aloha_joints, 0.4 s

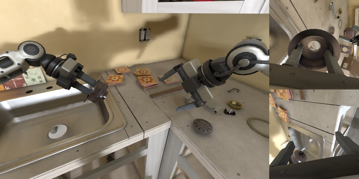R joints 107 32 -100 101 -76 45 -82, 481 25 1084, 25 61 -75, -40 -64 -66, 104. L joints 27 81 -16 107 125 -71 16, 417 288 1078, 26 -73 -63, -15 -68 72, 55. Torso joints 427. Camera 124 30 1320, 79 28 -55, 34 -94 0
[0.478, 1.409, -0.272, 1.864, 2.179, -1.236, 0.272, 0.50, 1.869, 0.553, -1.747, 1.771, -1.334, 0.784, -1.434, 0.95, 0.427]

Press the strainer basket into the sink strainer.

[0.577, 1.430, -0.337, 1.875, 1.978, -1.460, 0.298, 0.62, 1.985, 0.500, -1.873, 1.818, -1.470, 0.966, -1.298, 0.95, 0.427]
